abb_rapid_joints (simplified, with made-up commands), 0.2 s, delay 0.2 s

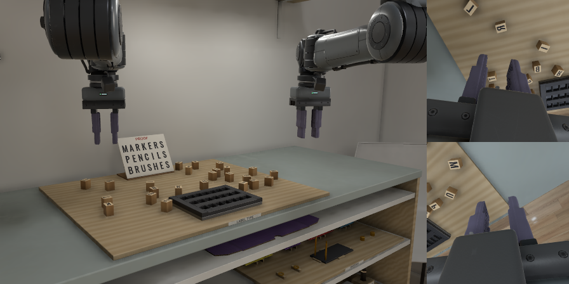R joints -14 1 -1 107 12 -93 -11, 350 -260 145, 0 0 -100, 0 -100 0, 29. L joints -14 1 -2 107 15 -93 -13, 349 260 144, 0 0 -100, 0 -100 0, 30. Torso joints 760. Base. Camera -589 185 296, 97 -19 -17, -19 -98 0
T_ROB_R: MoveAbsJ [-13.8,0.9,-1.0,106.7,12.1,-92.9,-11.0], v10, fine, tool0;
T_ROB_R: g_MoveTo 29.3;
T_ROB_L: MoveAbsJ [-13.8,1.1,-1.7,106.6,15.1,-92.9,-13.1], v10, fine, tool0;
T_ROB_L: g_MoveTo 29.5;
Set_torso [760.5];
Set_base [0.0,0.0,0.0];

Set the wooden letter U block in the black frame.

T_ROB_R: MoveAbsJ [-13.8,0.8,-0.9,106.8,12.1,-92.9,-11.1], v300, fine, tool0;
T_ROB_L: MoveAbsJ [-13.7,1.3,-1.9,106.5,15.1,-93.0,-13.0], v150, fine, tool0;
T_ROB_L: g_MoveTo 29.9;
Set_base [25.1,-31.5,12.1];
